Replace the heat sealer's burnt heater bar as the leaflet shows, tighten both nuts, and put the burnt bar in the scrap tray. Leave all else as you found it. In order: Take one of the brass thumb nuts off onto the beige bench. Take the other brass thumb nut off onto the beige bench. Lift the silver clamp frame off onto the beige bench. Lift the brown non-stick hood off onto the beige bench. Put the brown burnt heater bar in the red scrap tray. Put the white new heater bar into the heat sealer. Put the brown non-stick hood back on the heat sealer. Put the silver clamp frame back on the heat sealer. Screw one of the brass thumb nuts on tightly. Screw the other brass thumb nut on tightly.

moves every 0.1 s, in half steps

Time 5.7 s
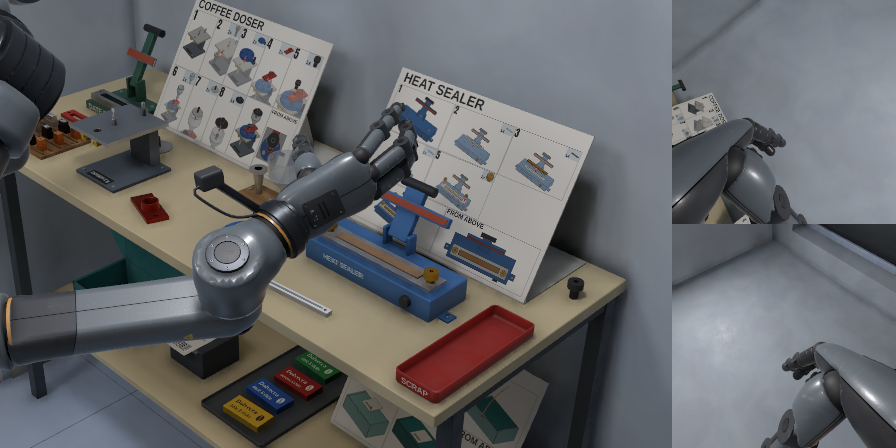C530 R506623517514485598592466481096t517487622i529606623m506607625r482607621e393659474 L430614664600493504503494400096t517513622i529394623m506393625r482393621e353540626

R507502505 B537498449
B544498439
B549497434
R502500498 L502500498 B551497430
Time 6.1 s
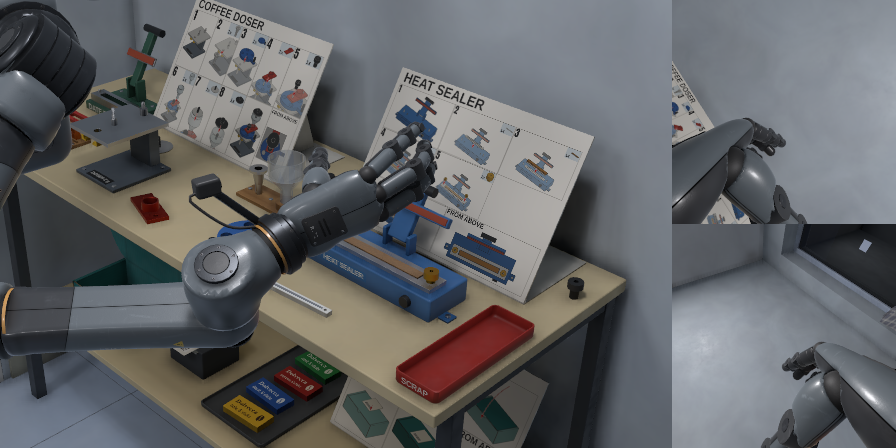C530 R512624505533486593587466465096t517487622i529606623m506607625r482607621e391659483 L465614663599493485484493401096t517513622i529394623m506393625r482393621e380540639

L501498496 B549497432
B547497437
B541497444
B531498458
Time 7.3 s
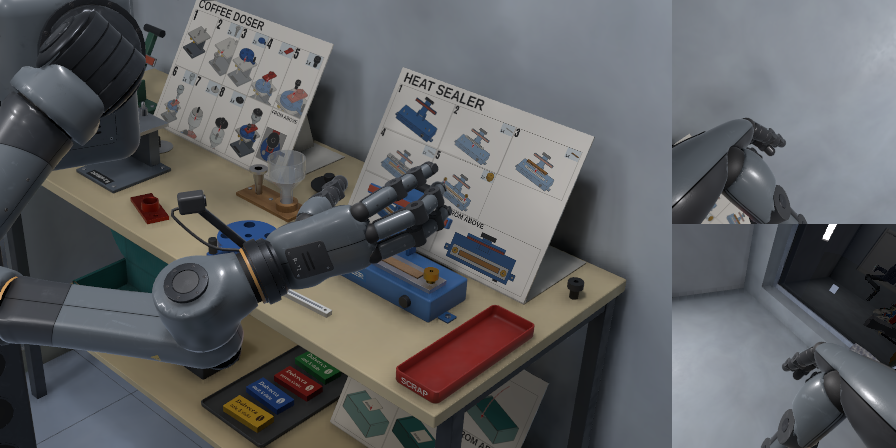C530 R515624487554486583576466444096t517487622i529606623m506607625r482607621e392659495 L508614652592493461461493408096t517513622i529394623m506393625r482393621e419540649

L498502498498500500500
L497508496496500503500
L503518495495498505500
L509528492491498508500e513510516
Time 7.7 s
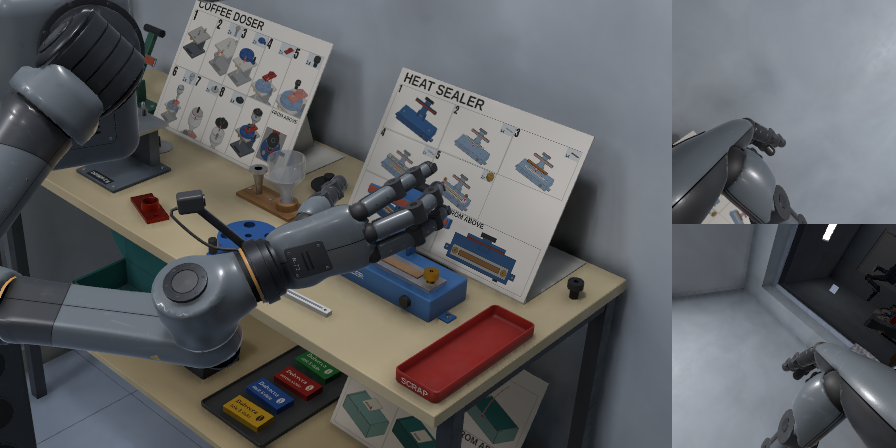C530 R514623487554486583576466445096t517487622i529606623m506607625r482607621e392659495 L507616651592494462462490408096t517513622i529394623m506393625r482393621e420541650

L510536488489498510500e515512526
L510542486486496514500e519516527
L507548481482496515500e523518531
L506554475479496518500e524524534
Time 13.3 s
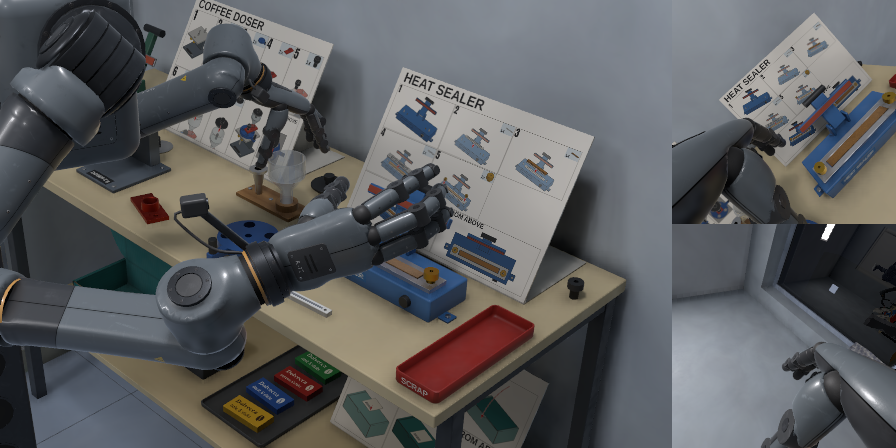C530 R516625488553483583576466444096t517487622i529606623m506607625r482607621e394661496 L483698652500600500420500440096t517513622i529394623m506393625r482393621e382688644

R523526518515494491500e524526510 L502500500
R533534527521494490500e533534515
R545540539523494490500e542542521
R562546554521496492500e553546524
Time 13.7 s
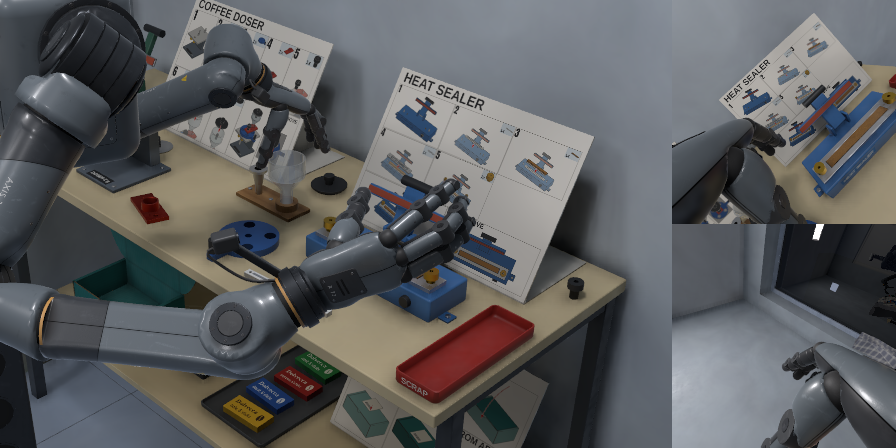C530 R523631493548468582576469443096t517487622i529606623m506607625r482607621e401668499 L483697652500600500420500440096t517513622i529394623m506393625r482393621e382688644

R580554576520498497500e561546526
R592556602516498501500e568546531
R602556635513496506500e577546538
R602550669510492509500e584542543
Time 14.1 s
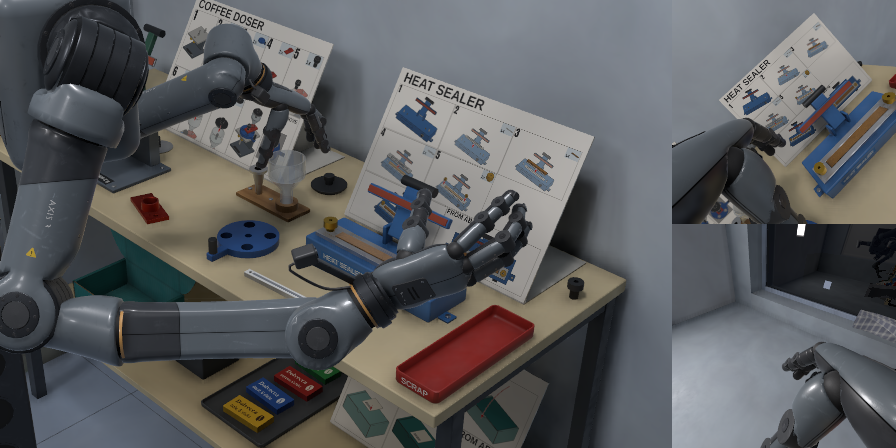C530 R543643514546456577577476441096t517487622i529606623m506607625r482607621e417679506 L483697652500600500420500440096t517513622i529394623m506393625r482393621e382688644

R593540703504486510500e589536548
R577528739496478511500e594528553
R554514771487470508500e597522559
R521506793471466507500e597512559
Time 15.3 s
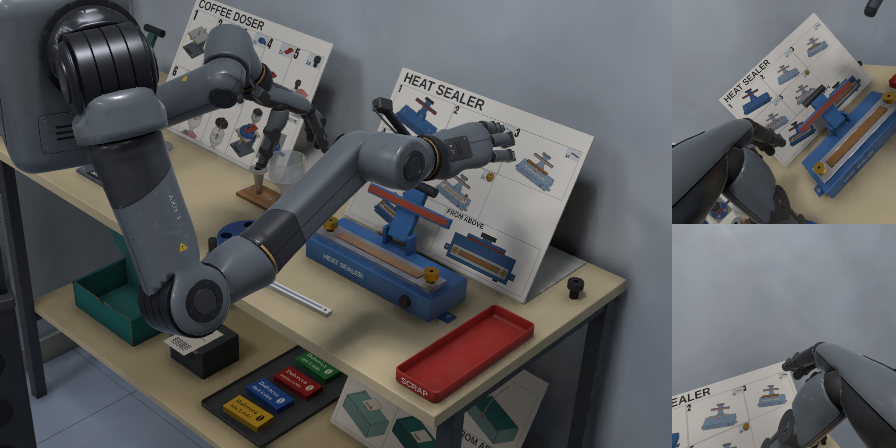C530 R552676618512555583595469507096t517487622i529606623m506607625r482607621e458683521 L483698652500600500420500440096t517513622i529394623m506393625r482393621e382688644

R463560488429484498500e527488493
R464552478435482497500e525488494
R469544471441482498500e523490494
R470536467445484499500e522490496
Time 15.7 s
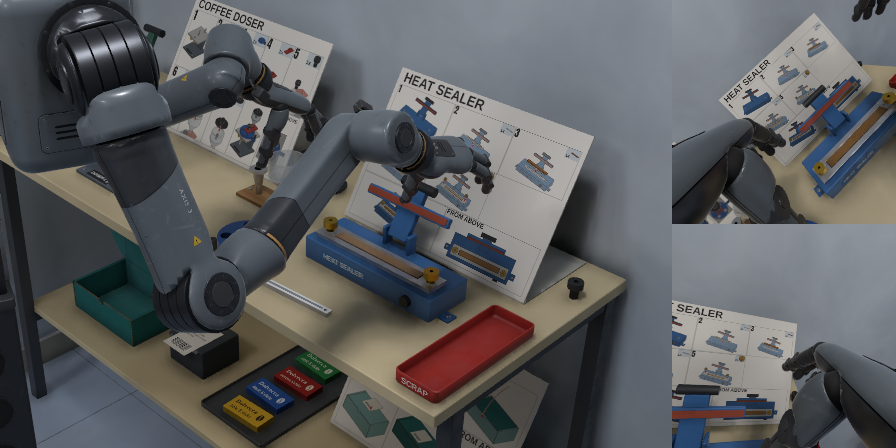C530 R543691613504591541591480536096t517487622i529606623m506607625r482607621e463681520 L483698652500600500420500440096t517513622i529394623m506393625r482393621e382688644

R474528466451486500500e520490497
R478520467458488501500e518492499
R481514471466490502500e516494499
R484510476472492501500e512494498
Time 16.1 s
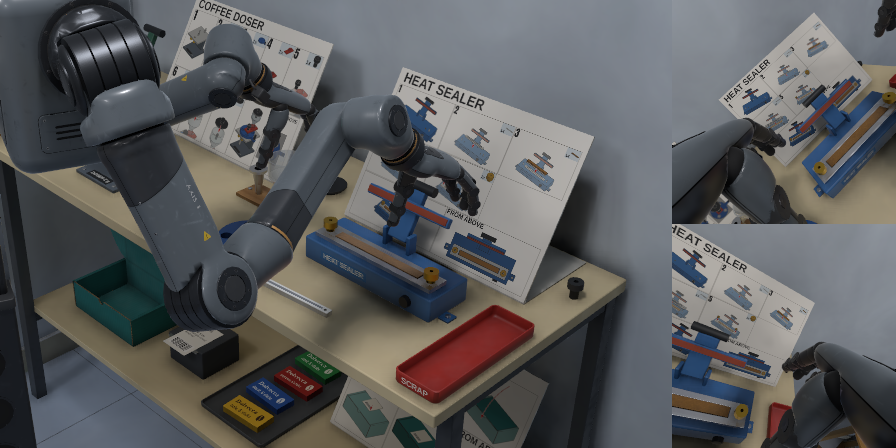C530 R538696606501599513588493547096t517487622i529606623m506607625r482607621e466679519 L483698652500600500420500440096t517513622i529394623m506393625r482393621e382688644

R489506482480494501500e508496501
R494504489488496502500
R497502494494498501500
hold
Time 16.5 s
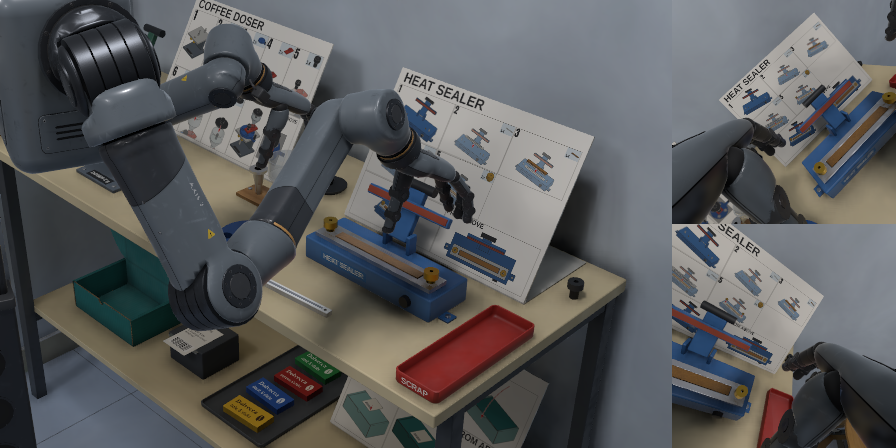C530 R536698602500600500586500551096t517487622i529606623m506607625r482607621e467679519 L483698652500600500420500440096t517513622i529394623m506393625r482393621e382688644

hold
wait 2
Lr501511501
Lr504542495
Lr505563468
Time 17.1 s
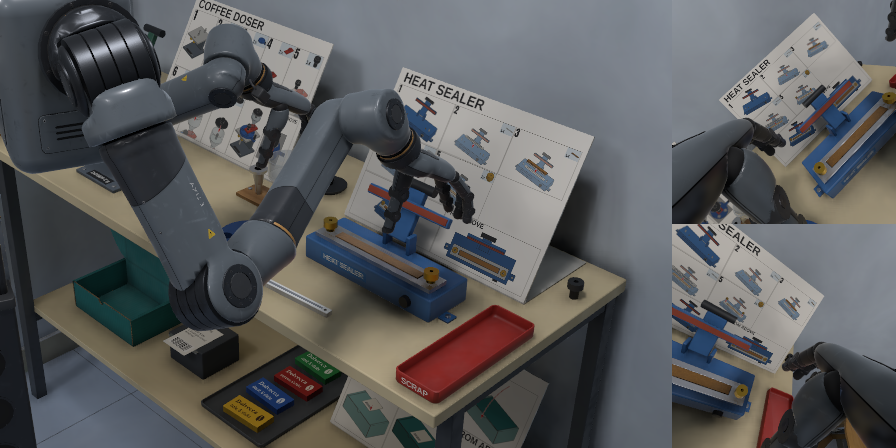C530 R536698602500600500586500551096t517487622i529606623m506607625r482607621e467678519 L483698652500600500420500440096t517513622i529394623m506393625r484410622e382688644

Lr503550449
Lr501523454
hold
Lr500500492
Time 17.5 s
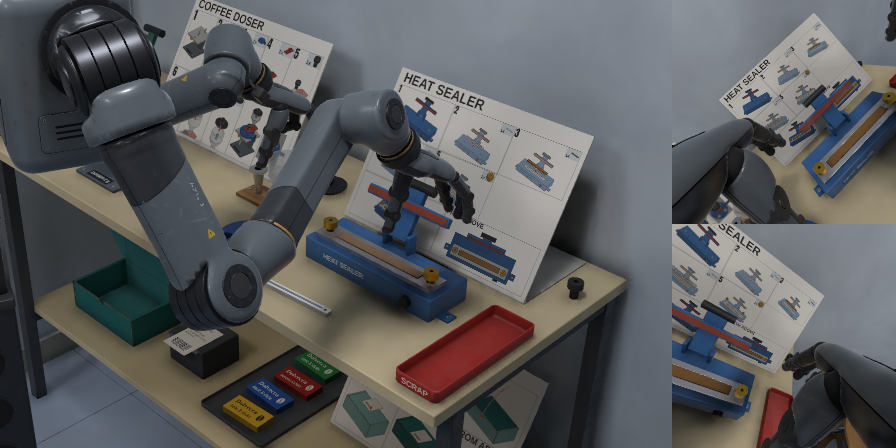C530 R536698602500600500586500551096t517487622i529606623m506607625r482607621e467679519 L483698652500600500420500440096t517513622i529394623m506393625r487460568e382688644

hold
hold
Rr501490501
Rr504458495
Rr505437468
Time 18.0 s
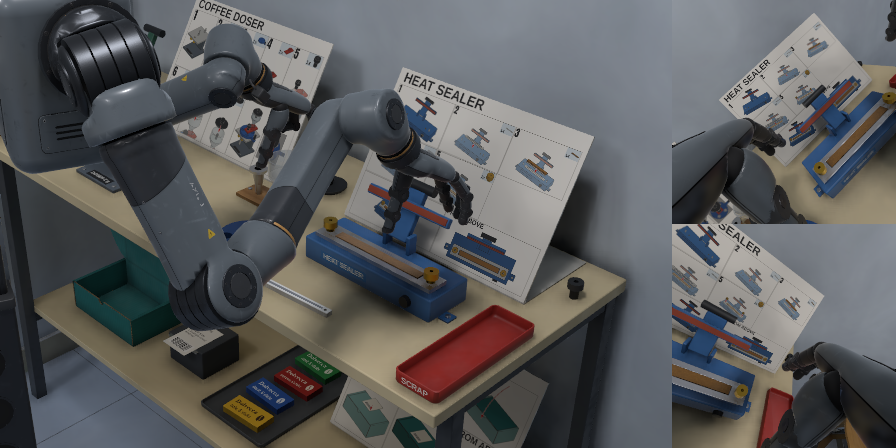C530 R536698602500600500586500551096t517487622i529606623m506607625r484590622e467679519 L483698652500600500420500440096t517513622i529394623m506393625r487460567e382688644

Rr504449449
Rr501477455
Rr500497477
Rr500500492
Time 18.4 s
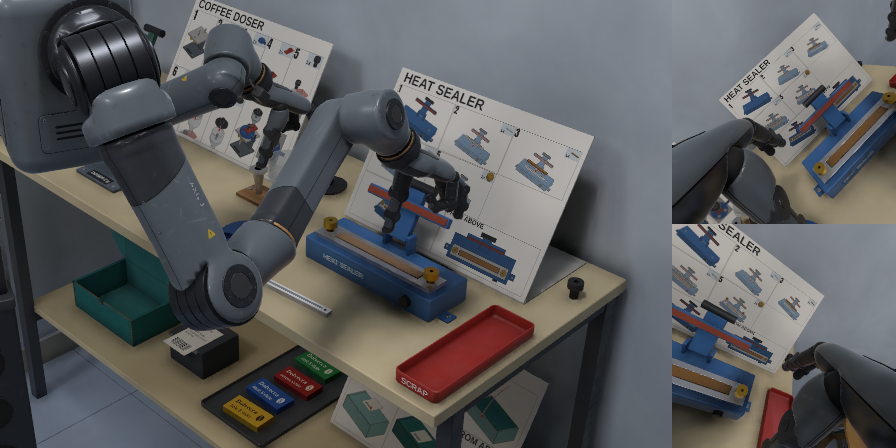C530 R536698602500600500586500551096t517487622i529606623m506607625r487540572e467679519 L483698652500600500420500440096t517513622i529394623m506393625r487460567e382688644

Lm500501500
Rt500506502i499494501m500494500 Lt500494502i499506501m500506500
R500500502t500511502i499489501m500488500 L502500500t500489502i499511501m500512500
R499502504t500512501i499488501m500488500 L504504499500502500500t500488501i499512501m500512500e501498520
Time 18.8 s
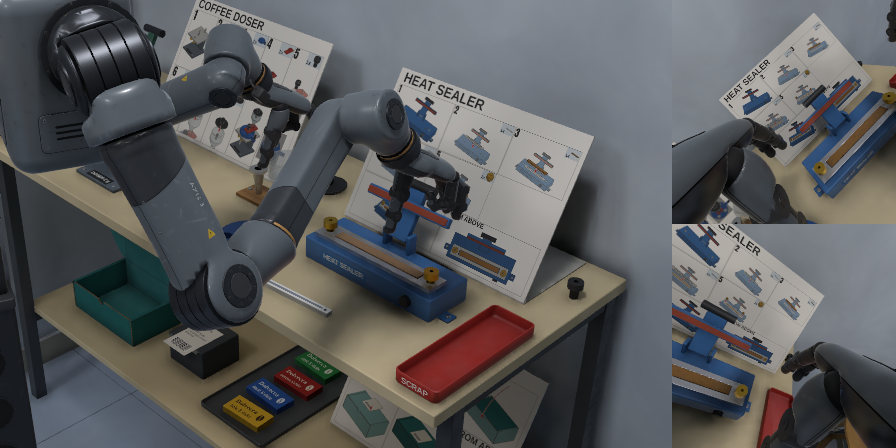C530 R536698602500600500586500551091t517492623i528599625m506601625r487540567e467679519 L483698652500600500420500440091t517508623i528401625m506399625r487460567e382688644

R499506506t500512500i499488500m500488500 L508506499500504500500t500488500i499512500m500512500e501496530
R498508511t500510500i499488500m500488500 L510508500500506500500t500490500i499512500m500512500e504496524
R498508512t500512500i499489500m500488500 L512510500500508500500t500488500i499511500m500512500
R498510514t500513500i499489500m500488500 L516512499500508500500t500487500i499511500m500512500
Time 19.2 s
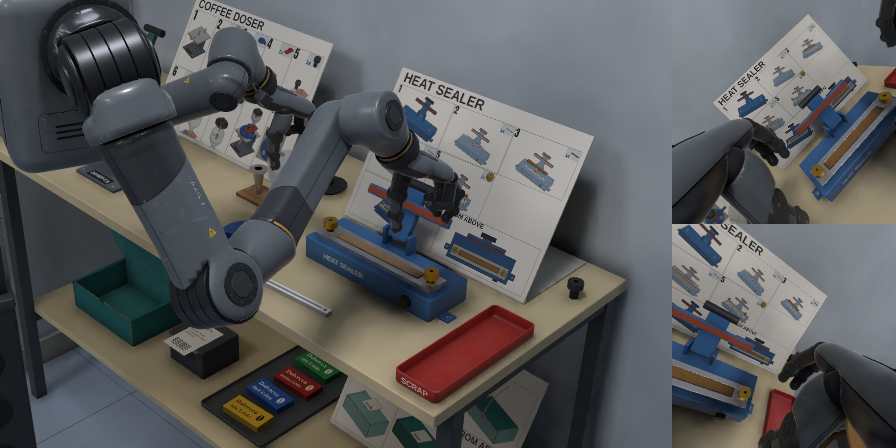C530 R535699604500600500586500551061t517507624i527584625m506585625r487540567e467679520 L485699652500600500417500444061t517493624i527416625m506415625r487460567e383687649

R497514519t500502500i500499500m500499500 L520514499502510500500t500490500i500505500m500505500
R497518521t500508499i500496499m500497499r500501498 L520518501502512500500t500497500i500505500m500505500
R499520520t500502500i500497500m500496500r500501500 L520522501500512500500t500498500
R500522522t500503500m500495500 L521522503500514498500i500502500m500502500
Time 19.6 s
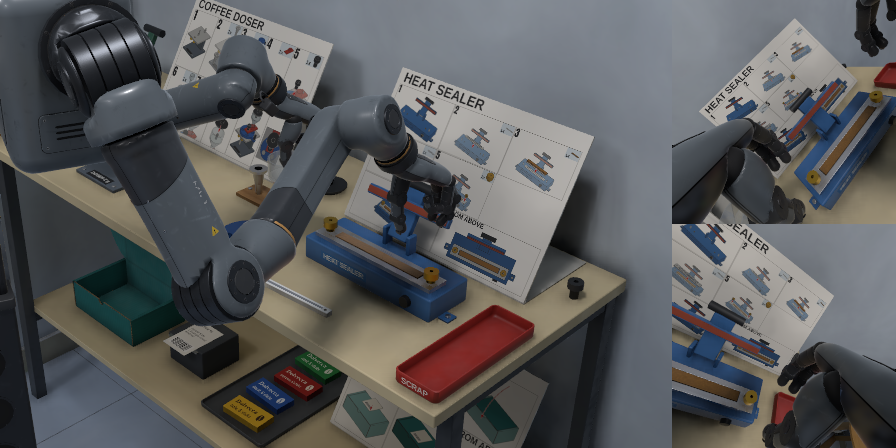C530 R535703608500600500586500551046t517516623i526578624m506579624r487541566e468679523 L490703652500600500413500451045t517485624i526423625m506423625r487460567e385687651

R500526522t500502500m500499500 L519522503500514498500t500492499i500505499m500504499r500500498
R503530520t500511498i500494499m500496499r500500498 L515524504500512500500t500498500i500501500m500501500r500499500
R505532515t500502500i500498500m500499500r500499500 L513526506500512500500i500499500r500500501
R506530513t500498500i500501500 L512526508500514500500t500503500r500500501
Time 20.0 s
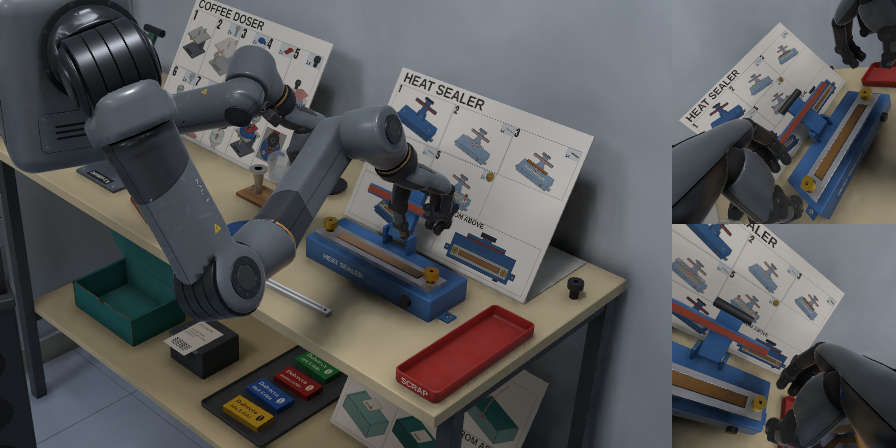C530 R536709612500600500586500551036t517522623i526573624m506575624r487540566e468680526 L493709653500600500408500460039t517481624i526425625m506425624r487459566e385686654

R508528511r500500501 L510528509500514500500
R508526509 L509526507500512498500
R505524507 L507526507500512498500
R505522505 L505522507500510500500
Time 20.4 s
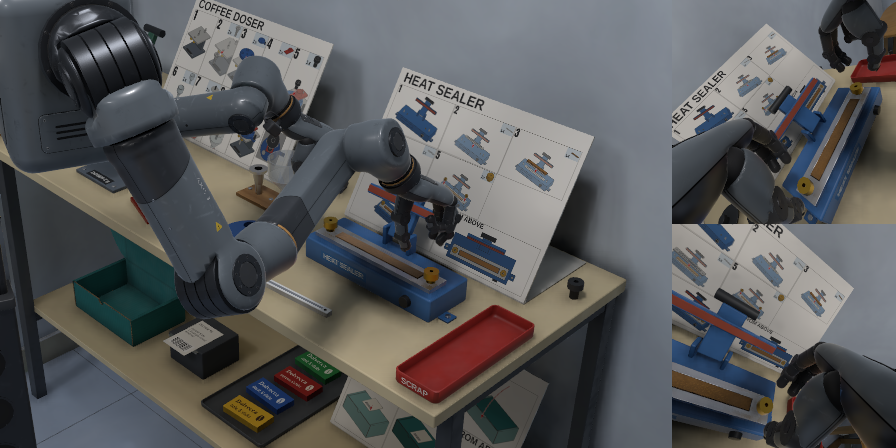C530 R537715615500600500586500551042t517517623i526576625m506576624r487540567e468680528 L495715654500600500405500470042t517483623i526424625m506424625r487460567e385685657

R505518505 L505518507500508500500
R503514506 L505516505500508500500
R503512504 L503514504500506500500
R502508502 L502510502500504500500
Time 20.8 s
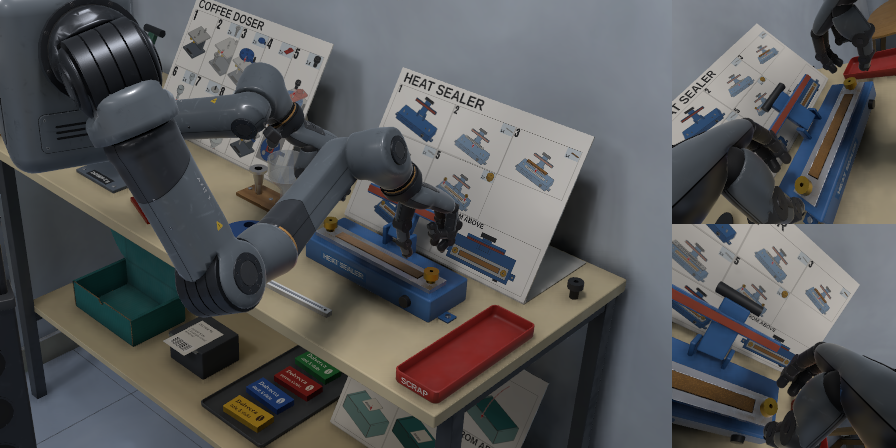C530 R538718616500600500586500551042t517517623i526576625m506576624r487540567e468680529 L496718656500600500403500475042t517483623i526424625m506424625r487460567e385685659

R500504500
R500502500 L500502500
R500502500
hold
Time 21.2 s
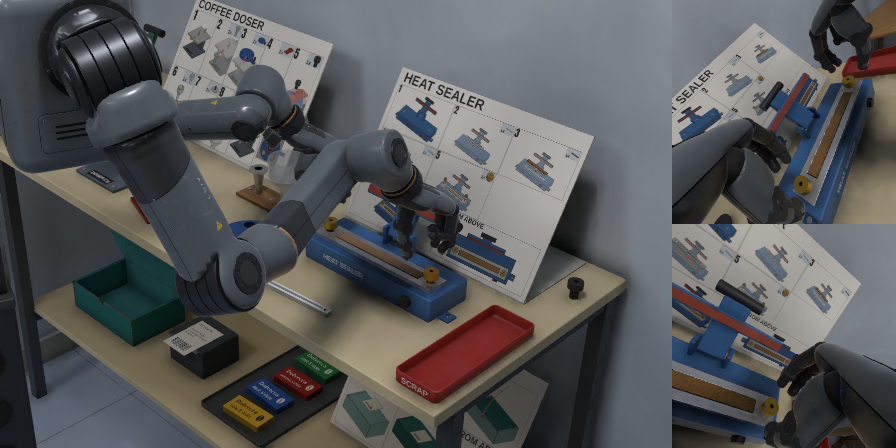C530 R539719616500600500586500551042t517517623i526576625m506576624r487540567e468680529 L496719656500600500403500476042t517483623i526424625m506424625r487460567e384685659

hold
R504508501t500501500 L502508502t500499500
R510518500t500506500i500497500m500498500r500500499 L507520503t500494500i500503500m500503500r500500499
R517530503t500502500i500498500m500499500r500499500 L511534502t500498500i500502500m500501500r500500501
R521540503t500507499i500496499m500497499r500500499 L513542504t500493499i500504499m500503499r500500499
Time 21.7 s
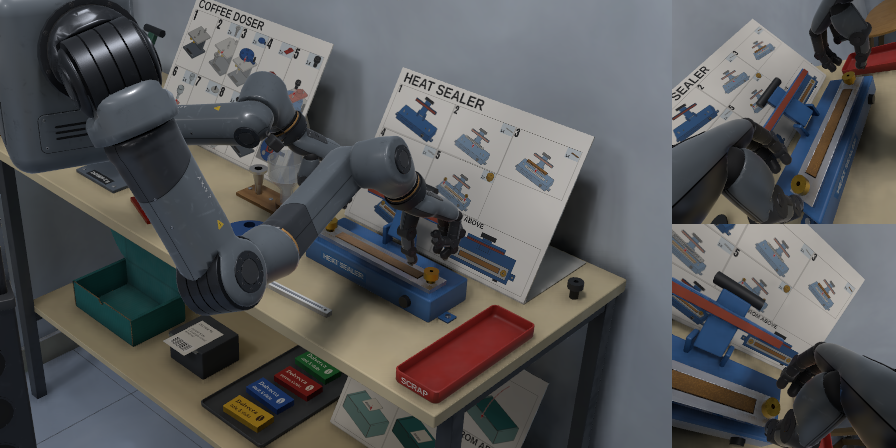C530 R541723616500600500586500551037t517521623i526574625m506575624r487540566e468680530 L498724656500600500403500476037t517479623i526426625m506426625r487460566e385685659

R517538503t500498500i500501500m500500501r500500501 L509542505t500502500i500499500m500499500r500500501
R509532503i500501500m500500501 L504534501i500499500
R500524500 L500526500
R498518498 L498520500
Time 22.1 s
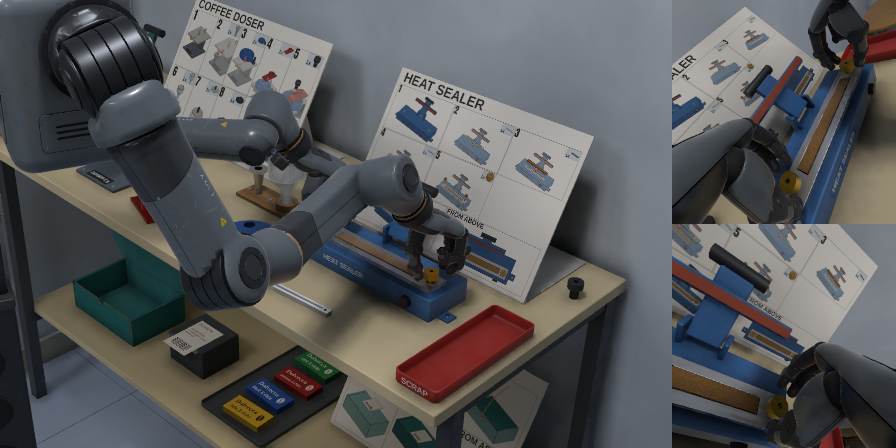C530 R543731617500600500586500551039t517519623i526574624m506574625r487540567e468680532 L499731657500600500403500476038t517481623i526426624m506425624r487460567e386685658

R498510500
R500504500 L500504500r500500499
hold
hold
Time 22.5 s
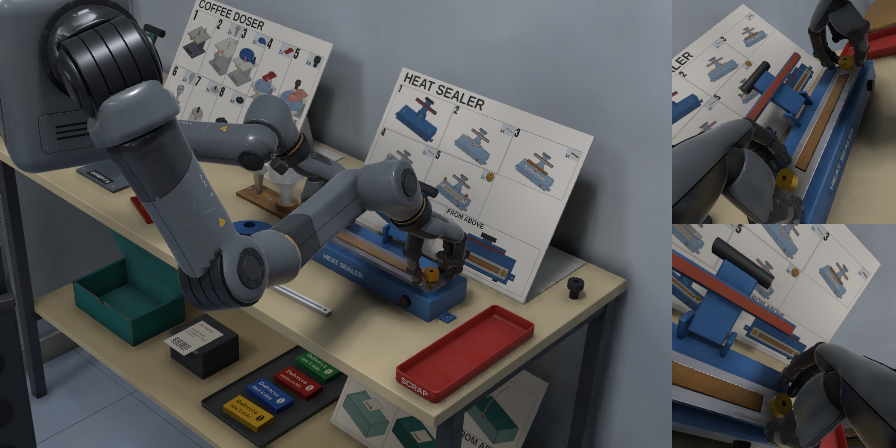C530 R543732617500600500586500551039t517519623i526574624m506574625r487540567e468681532 L499733657500600500403500476039t517481623i526426624m506425624r487460567e386685658

R500500500500542500500 L500500498502544500500
R498498500500586500500e477512559 L500500498502588500500
R495498507500604500500e510494557 L499500504500604500500
R499498508500604498500e544476555 L499500504500604502500
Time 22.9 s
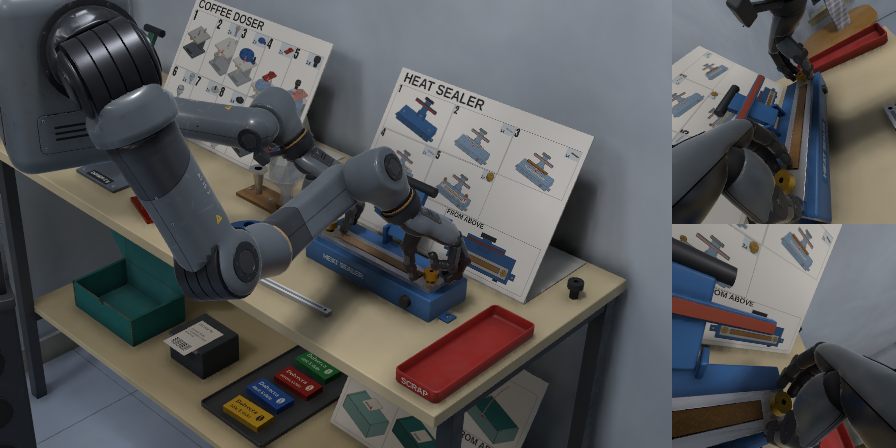C530 R542732617499600501600501503039t517519623i526574624m506574625r487540567e467681541 L499733656500600501404500527039t517481623i526426624m506425624r487460566e388677676

R504500501498604498500e556464566 L501500504500602502500e565422597
R507498495498604498500e548460581 L502498502500602502500
R505496495500606498500e525458601 L500498500500604502500e589452532
R502496502500604500500 L500498502498602502500
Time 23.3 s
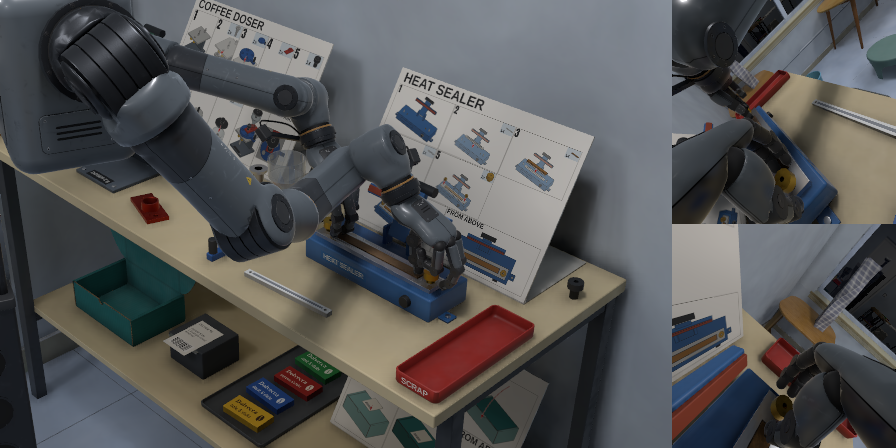C530 R543732616500600501573500432039t517519623i526574624m506574625r487540567e476674558 L499733657500600502449498586039t517481623i526426624m506425624r487460566e404663691

R499498504498600502500e517434613 L500498502498602502500
R496500503498594500500e529416601 L502500502498596502500
R502496498498564498500 L502498498500564502500
L501498496500526502500
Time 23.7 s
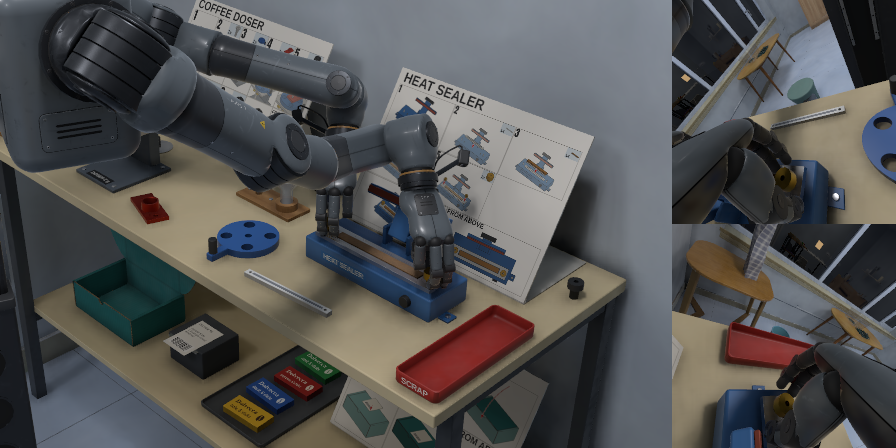C530 R543732617500600500517500402039t517519623i526574624m506574625r487540567e480659578 L499733657500600500512499599039t517481623i526426624m506425624r487460566e422658688

R498496498500504502500
R496496501
hold
hold
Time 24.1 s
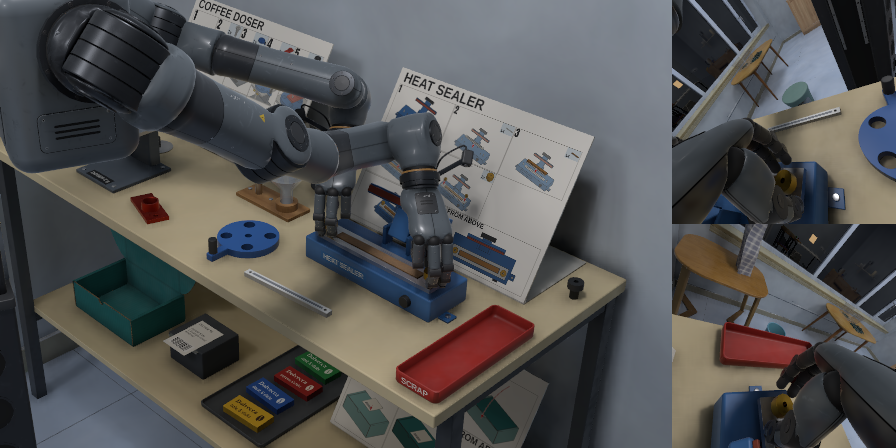C530 R543732617500600500515500401039t517519623i526574624m506574625r487540567e480658579 L499733657500600500514500599039t517481623i526426624m506425624r487460566e423658687

hold
R502500498 L502500500
hold
R500500500
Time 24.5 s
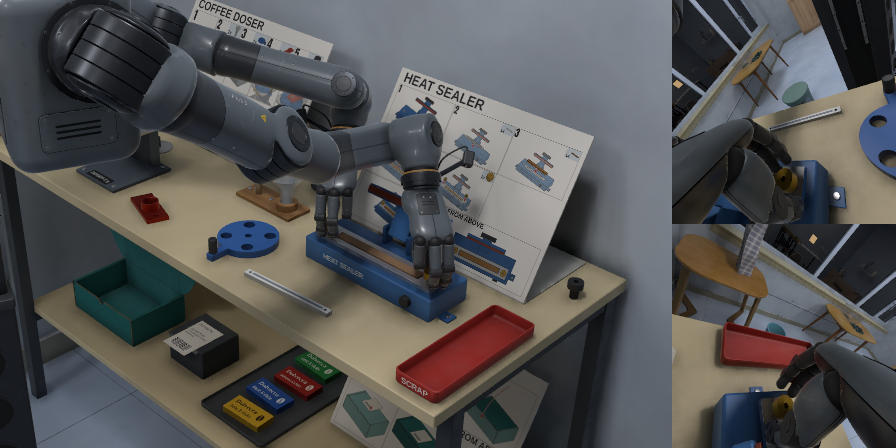C530 R543732617500600500516500401039t517519623i526574624m506574625r487540567e480658579 L499733657500600501514500599039t517481623i526426624m506425624r487460566e423658687

hold
hold
Rt500504500i500496500m500494499 Lt500496500i500504500m500504500
Rt500510500i499491500m500489499 Lt500490500i499509500m500510500
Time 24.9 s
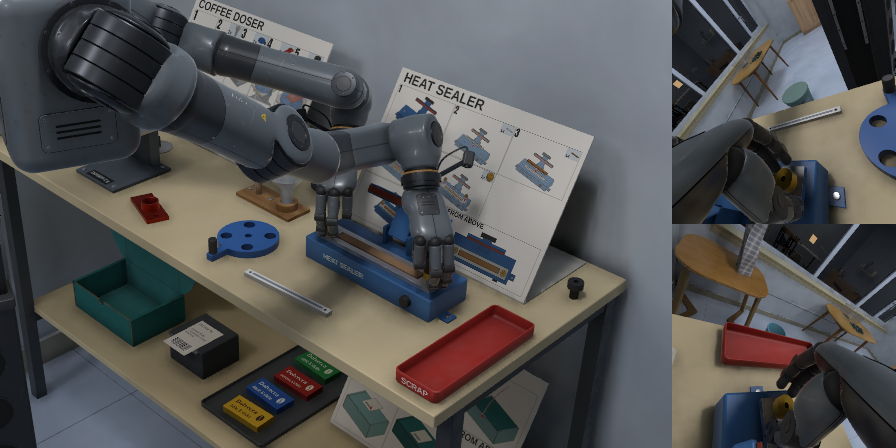C530 R543732617500600500516500401037t517519623i526574624m506573625r487540567e480658579 L499733657500600500514500599038t517481623i526426624m506426625r487460566e423658687

Rt500511500i499489500m500488499 Lt500488500i499511500m500512500
Rt500510500i499493500m500495500 Lt500495500i500505500m500501499
Rt500498500i500495500 Lt500496498i500499499m500503497r500500499
Rt500505498i500498499m500497498r500500499 Lt502486495i500502498m500508496r500500497
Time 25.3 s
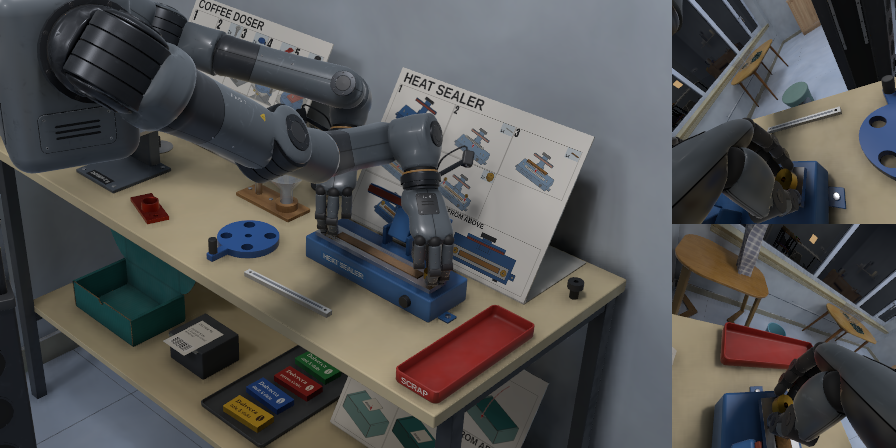C530 R543732617500600500516500401020t517527624i525563625m506565625r487540567e480658580 L499733657500600500514500599023t517473623i525435624m506431624r487460566e423658687

Rt501515495i500494497m500491496r500500497 Lt502483494i500505498m500508497
Rt502525491i499490496m500487494 Lt501491497i500503499m500503499r500500497
R500498500500488500500i499490497m500487495r500500497e506514477 L499498496500488500500t501490497i500504499m500502499r500500497
R500498500500460500500t501518494i499493498m500489496r500500497 L499496496500460498500t502487496i500506498m500503499r500500497
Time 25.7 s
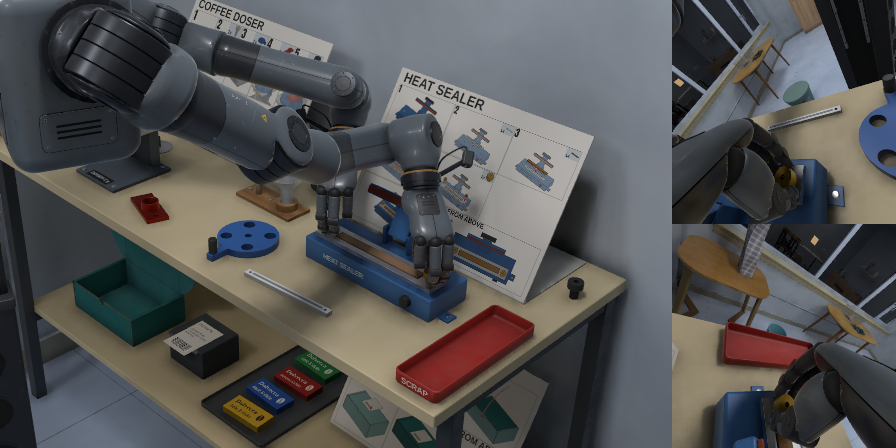C530 R543732617499600500519500402015t517531622i525560623m506564624r487540564e481659578 L499733658500600501511499599018t517469622i525434623m506436622r487460562e422658687

R498500498500436500500t501515496i500495499r500500497e511552411 L499496496500436498500t502486496m500504499r500500497
R497500496502420500500t500518494i500494498m500487495r500500497 L497496496498420498500t503483494i499508498m500505498r500500497
R497502496500406500500t500521493i499493498m500487495r500500497 L499496496498408498500t505482494m500507498
R495502497500398500500t499523492i499492498 L499496496500398498500t506479493i499511498m500510497r500499498
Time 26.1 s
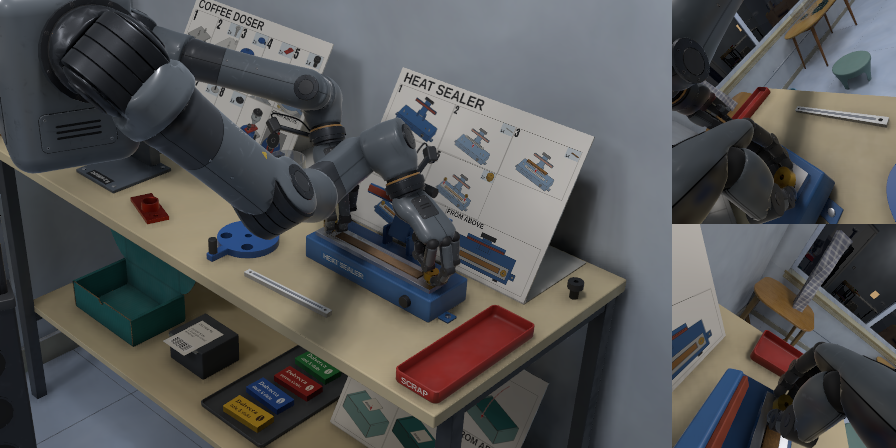C530 R543732617500600500569500428015t519530623i525560623m506563624r487540560e483669557 L499733658499600501455499589016t514468621i525436623m506435623r487460559e406662691

R497502494500396500500r500501497 L501496496500396498500t506482494i499509498e413540478
R499502492500396502500t499522492i499492497m500487494 L501496496498398498500t505485495i499508498m500508497r500499499
R501504492500394502500 L501496496497396496500t505482494i499509497m500509496r500499499e433572414
R503504491500396500500r500501499 L504496497499396496500t505479493i499511497m500510496r500499499
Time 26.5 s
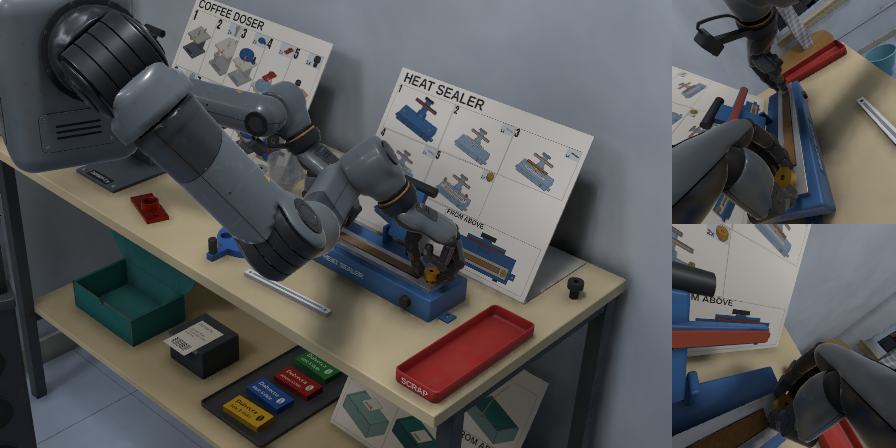C530 R542732618500600500600500498014t519530623i525559623m506563624r487541557e487668534 L499733657499600500405499532016t516469622i525436624m506436623r487458557e390674681

R504504489500396500500 L504496497502396498500r500499499
R506504489500394500500e539442433 L504496499502394500500
R509504490500396500500e549426455 L504498499500396500500e518540377
R511504490498408500500 L504498499500406500500e530518428
